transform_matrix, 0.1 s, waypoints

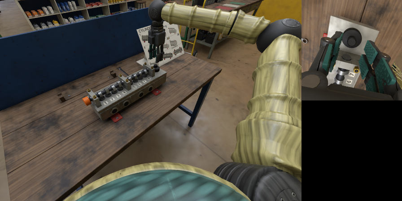R 771 -332 192, 1 0 -100, -94 -35 -1, 44. Base. Camera 124 -31 570, 63 -26 -73, -38 -92 0
matrix: 0.346 -0.938 0.013 0.771 -0.938 -0.346 -0.005 -0.332 0.009 -0.010 -1.000 0.192; gripper: 0.044
base: 0.000 0.000 0.000

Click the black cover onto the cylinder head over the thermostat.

matrix: 0.333 -0.943 0.006 0.755 -0.943 -0.333 -0.005 -0.338 0.006 -0.004 -1.000 0.234; gripper: 0.051
